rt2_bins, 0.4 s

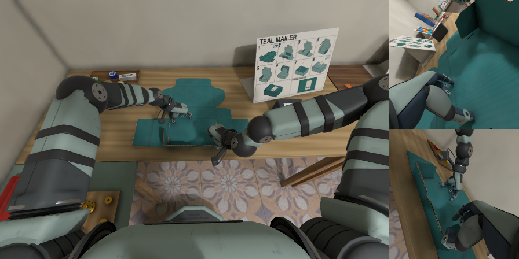R 417 -80 84, 13 6 -99, 89 43 14, 10, tips 14 22 90, 15 52 91, 6 37 57, -8 35 50. L 569 48 13, 0 0 -100, -27 96 0, 49, tips 14 2 104, 12 -82 104, 6 -37 62, -8 -34 55. Base. Head -1 58. Camera 117 -1 644, 53 -1 -85, -2 -100 0

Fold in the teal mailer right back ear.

0 182 113 139 130 125 178 171 126 119 128 126 140 128 128 128 132 128 127 132 128 128 128 128 128 128 147 128 128 128 128 129 128 128 128 128 128 128 128 128 128 128 128 128
